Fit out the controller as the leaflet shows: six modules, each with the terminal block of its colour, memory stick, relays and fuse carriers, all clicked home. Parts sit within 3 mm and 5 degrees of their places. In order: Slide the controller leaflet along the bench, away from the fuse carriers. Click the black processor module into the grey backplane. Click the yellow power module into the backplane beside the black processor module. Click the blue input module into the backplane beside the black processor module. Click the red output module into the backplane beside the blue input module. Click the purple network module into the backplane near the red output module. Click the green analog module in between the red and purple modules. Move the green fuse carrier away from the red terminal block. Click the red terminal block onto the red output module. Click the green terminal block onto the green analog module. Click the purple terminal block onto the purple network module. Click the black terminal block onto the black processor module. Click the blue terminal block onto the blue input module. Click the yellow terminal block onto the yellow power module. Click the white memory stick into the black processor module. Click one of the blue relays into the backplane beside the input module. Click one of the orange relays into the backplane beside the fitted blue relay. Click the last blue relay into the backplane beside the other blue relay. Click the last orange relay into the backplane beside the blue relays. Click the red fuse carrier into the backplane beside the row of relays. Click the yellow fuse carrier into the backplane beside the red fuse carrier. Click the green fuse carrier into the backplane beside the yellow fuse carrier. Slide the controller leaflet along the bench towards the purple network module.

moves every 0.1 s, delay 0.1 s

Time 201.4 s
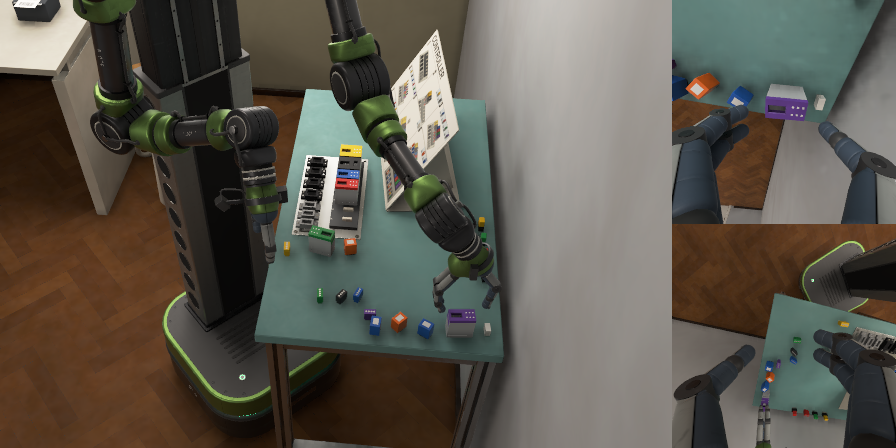C546 R471758483500600500477500597064t500459645i512540646m488540646e396731541 L572800478500599486600500500077t500548645i512453647m488453646e517719560

hold
hold
hold
hold
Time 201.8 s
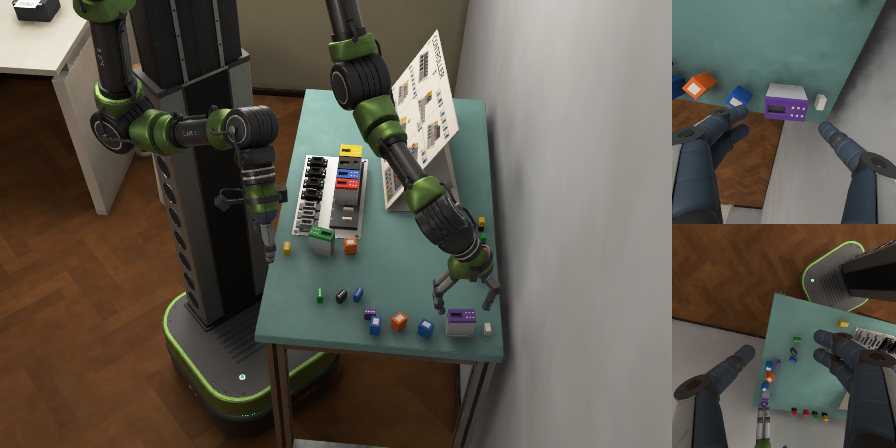C546 R471758483500600500477500597064t500459645i512540646m488540646e396731541 L572801478500599485600500500077t500548645i512453647m488453646e517719559

hold
hold
L500499502
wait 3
L500506501t500495500i500504500m500504500
L501514501i500505500m500505500
L501522502t500495500i500505500m500505500
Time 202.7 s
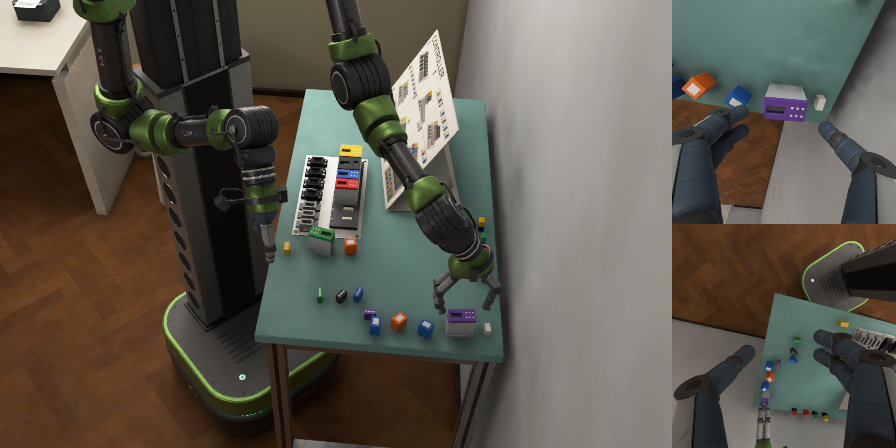C546 R471758483500600500477500597064t500459645i512540646m488540646e396731541 L572801478500599485600500500076t500547645i512454647m488454646e517719559

L501525501t500495500i500505500m500505500
L500522501t500495500i500505500m500505500
L500516501t500495500i500505500m500505500
L499509501t500495500i500505500m500505500
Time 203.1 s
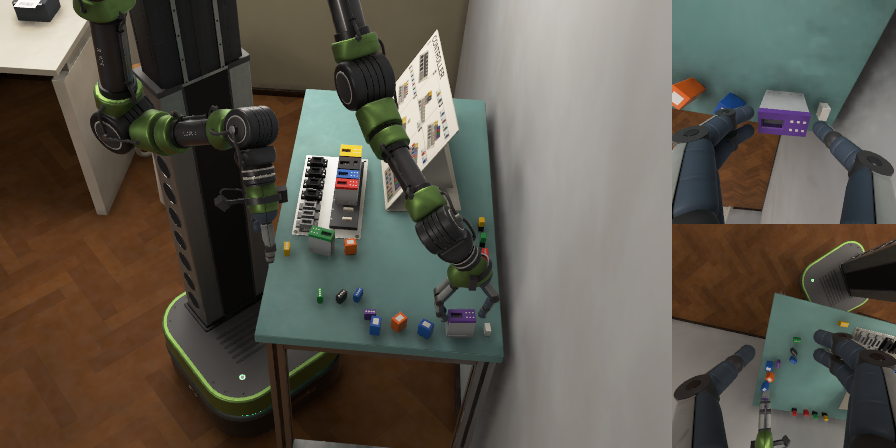C546 R471758483500600500477500597064t500459645i512540646m488540646e396731541 L573809478500599485600500500063t500540645i512460647m488460646e519716555

Lt500495500i500505500m500505500
Lt500495500i500505500m500505500
Lt500495500i500501500m500500501
Lt500488498i500509499m500509499
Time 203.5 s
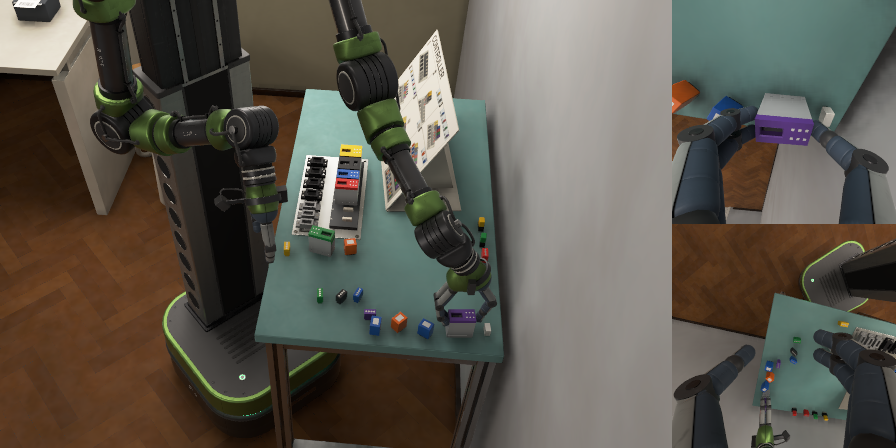C546 R471758483500600500477500597064t500459645i512540646m488540646e396731541 L572812478500599485600500500053t500535645i512465647m488465647e520715554

L500499501t500475493i500519496m500519496
Lt500467487i500528492m500528492
hold
Lt500467487i500530491m500530491
hold
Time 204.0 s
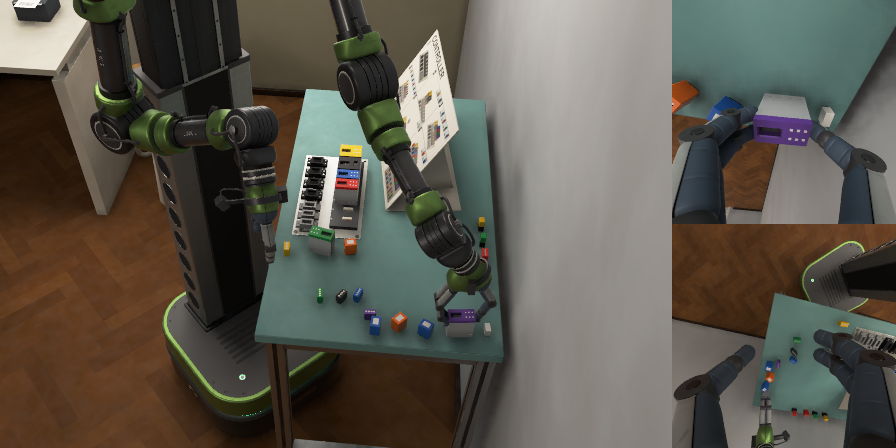C546 R471758483500600500477500597064t500459645i512540646m488540646e396731541 L573812478500599485600500500049t500532644i512465647m488465647e520715554

L499497502
L499493502
L497489505
L492484511
L483482522500501500500
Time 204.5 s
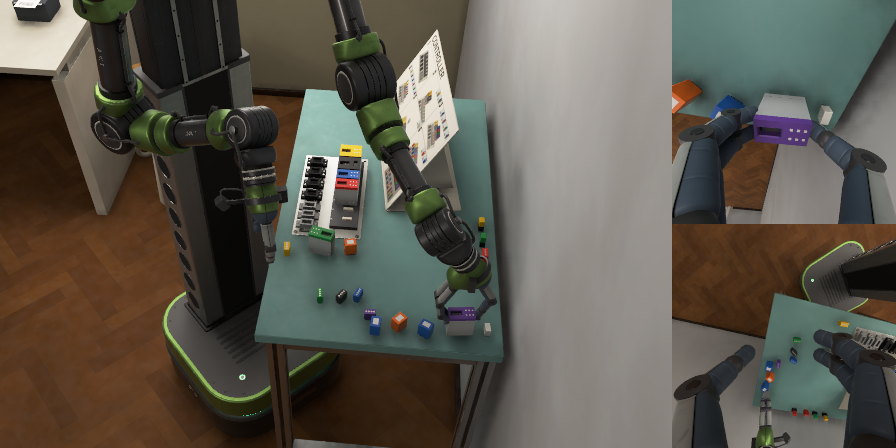C546 R471758483500600500477500597064t500459645i512540646m488540646e396731541 L572810478500599485600500501049t500532644i512465647m488465647e519716555

L473480535500502500500
L464481546
L456483555500502500500
L452485560500502501500
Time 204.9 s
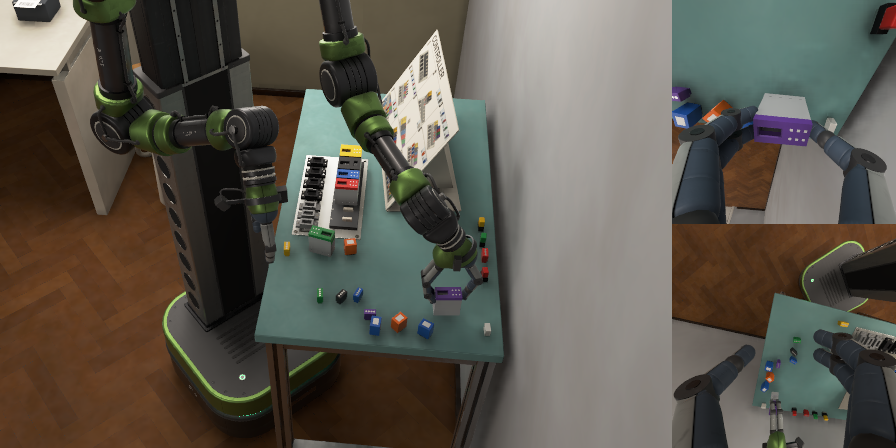C546 R471758483500600500477500597064t500459645i512540646m488540646e396731541 L566804487500599485600500499049t500532644i512465647m488465647e511725570

L450488563500503501500
L450490564500503501500
L450492564500503501500
L450494564
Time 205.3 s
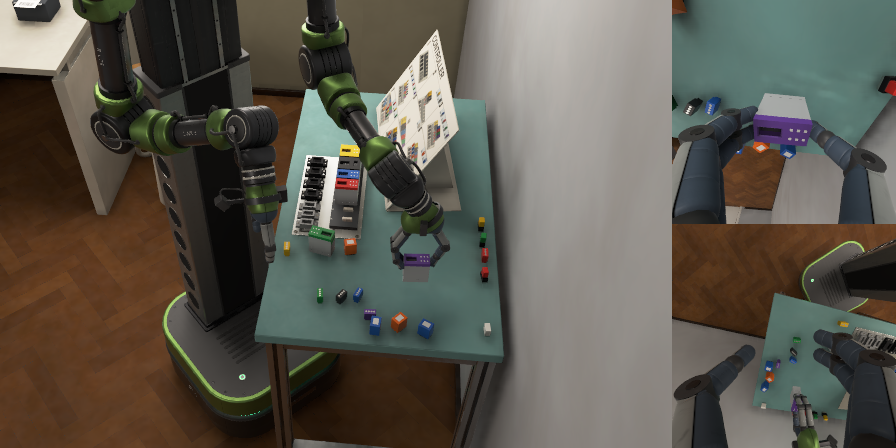C546 R471758483500600500477500597064t500459645i512540646m488540646e396731541 L548800510499599485600500496049t500532644i512465647m488465647e498732594

L450495564500502501500
L450496564501502501500
L450498564501503501500
L450500564
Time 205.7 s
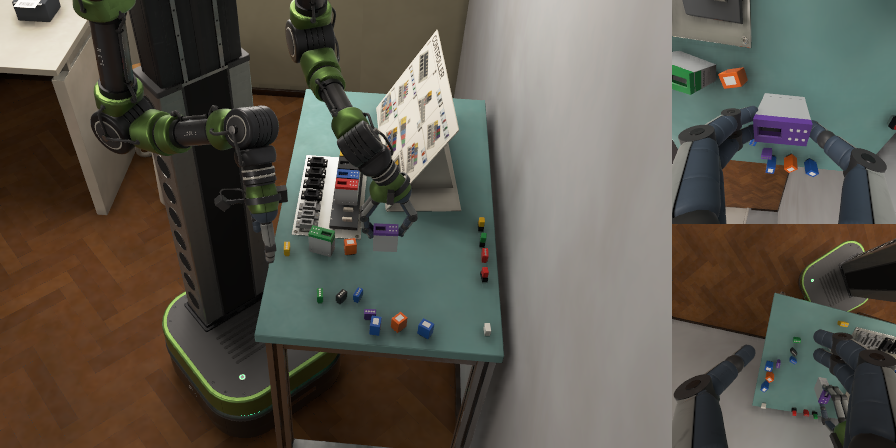C546 R471758483500600500477500597064t500459645i512540646m488540646e396731541 L532798530498599485600501494049t500532644i512465647m488465647e490731618

L450503564500503501500
L454506559
L461509551500502501500
L472510537
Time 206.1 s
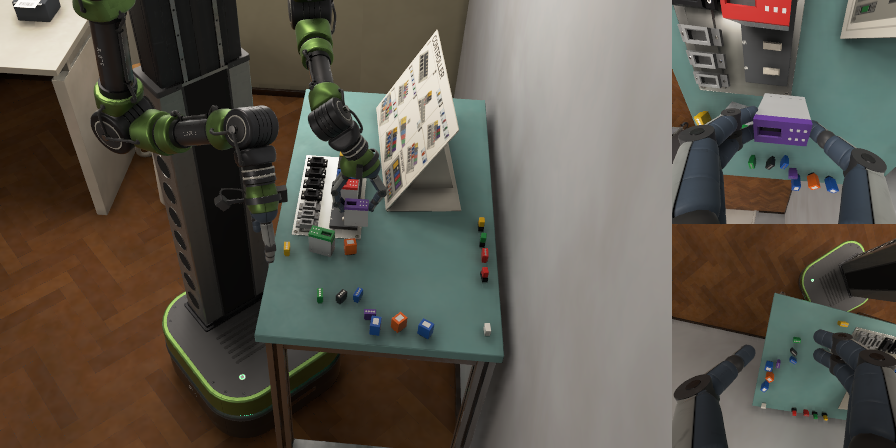C546 R471758483500600500477500597064t500459645i512540646m488540646e397731541 L516799551497599485600501491049t500532644i512465647m488465647e489724641

L483510522500501501500
L492508510
hold
L498502501
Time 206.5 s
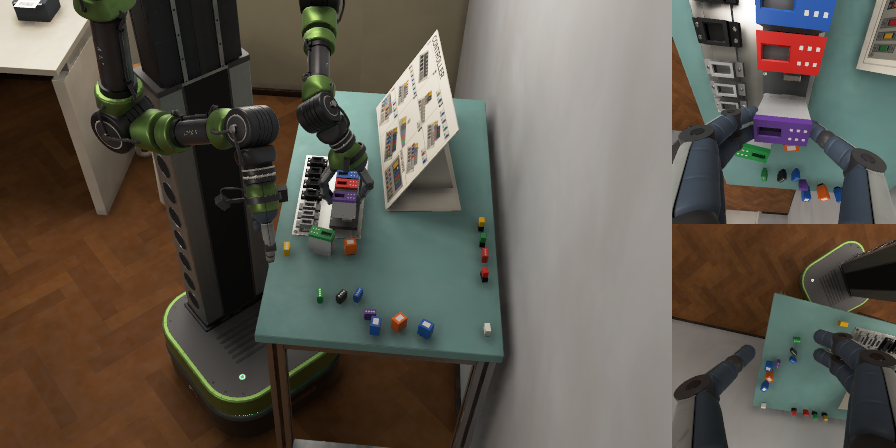C546 R471758484500600500477500597064t500459645i512540646m488540646e397731541 L511802558497599485599502490049t500532644i512465647m488465647e495720650

hold
hold
hold
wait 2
Lt500468488
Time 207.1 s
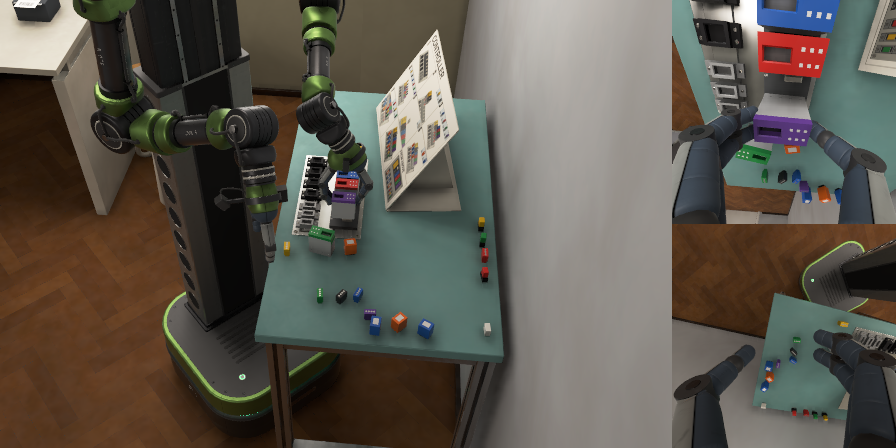C546 R471758484500600500477500597064t500459645i512540646m488540646e396731541 L511803558496599485599502490049t500532644i512465647m488465647e495720650

L499500499
hold
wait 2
L501502500
L501505500
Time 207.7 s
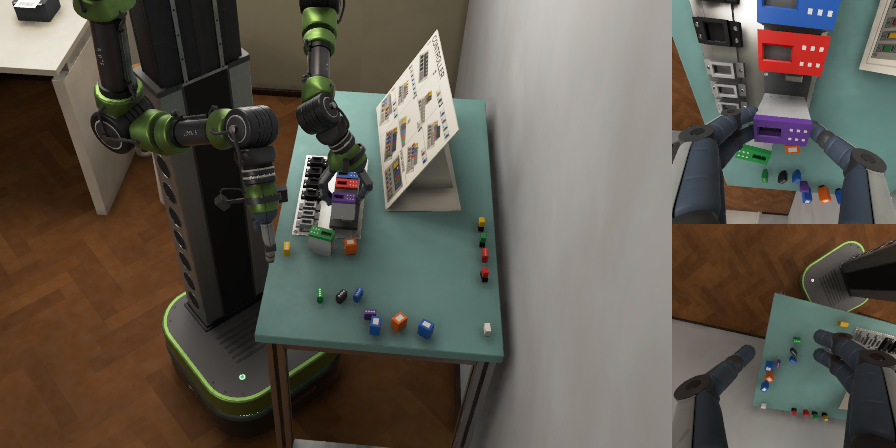C546 R471758483500600500477500597064t500459645i512540646m488540646e396731541 L510803558496599485599502490049t500532644i512465647m488465647e495720650

L501507500
L501507501
L500507501
L500509500
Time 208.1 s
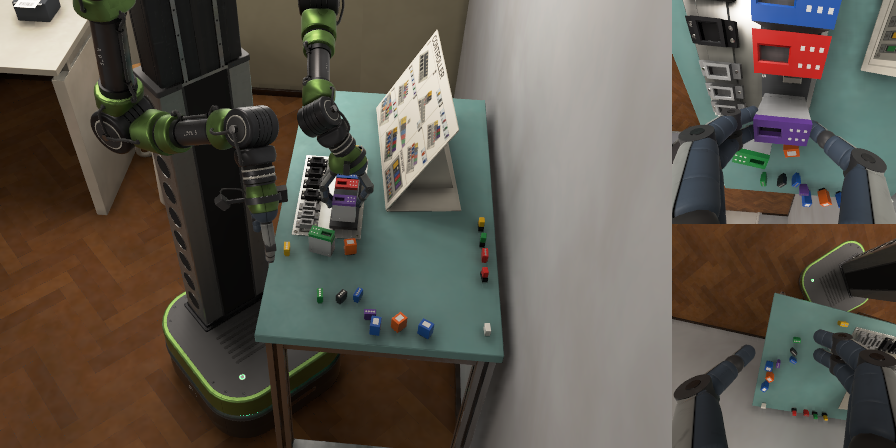C546 R471758483500600500477500597064t500459645i512540646m488540646e396731541 L511805558496599485599502490049t500532644i512465647m488465647e494720649

L499511500
L499513500
L500514501
L500515501
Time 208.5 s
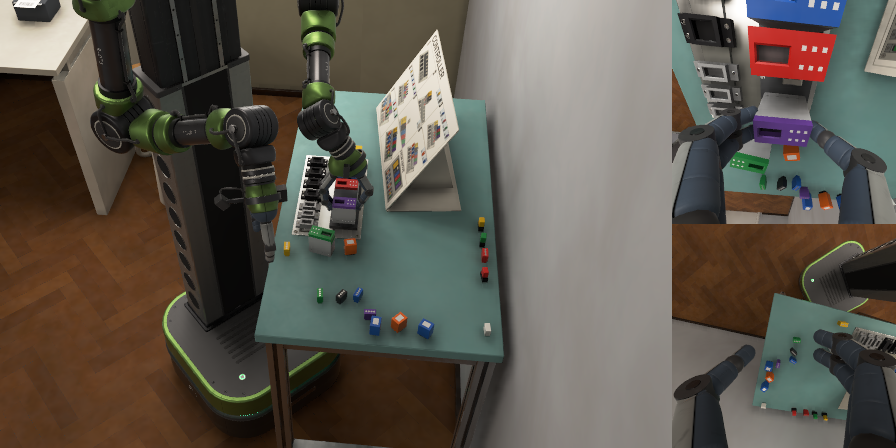C546 R471758484500600500477500597064t500459645i512540646m488540646e396731541 L511808558496599485599502490049t500532644i512466646m488465646e494721648

Lt500467487i500528492m500528492
hold
L500507500
L500503500
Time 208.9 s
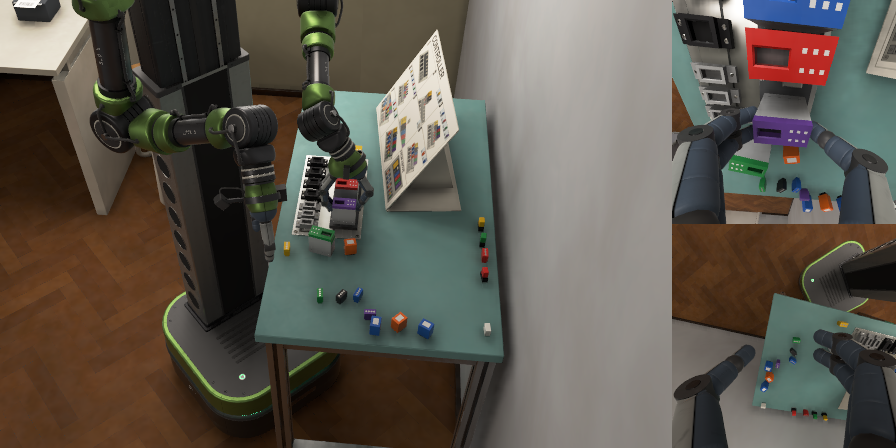C546 R471758484500600500477500597064t500459645i512540646m488540646e396731541 L511809558497599485599502490049t500531644i512465646m488465646e494721648

L500499500
L500497500
hold
hold
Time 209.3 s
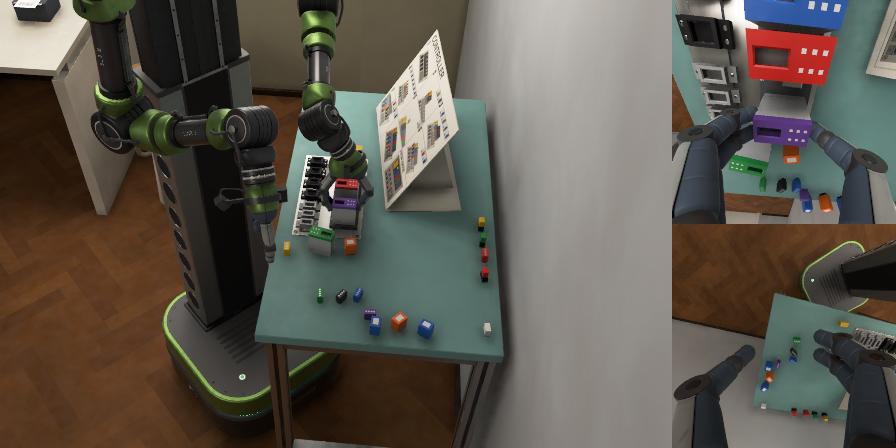C546 R471758483500600500477500597064t500459645i512540646m488540646e396731541 L511808558496599485599502490049t500531644i512465646m488465646e494721648

hold
L499499499t500475492i500522495m500522495
L499500499t500491498i500508499m500508499
Lt500501500i500499500m500499500
L500499499t500502500i500498500m500498500
L500492500t500502500i500497500m500497500
L499484499500498500500t500503500i500496500m500496500
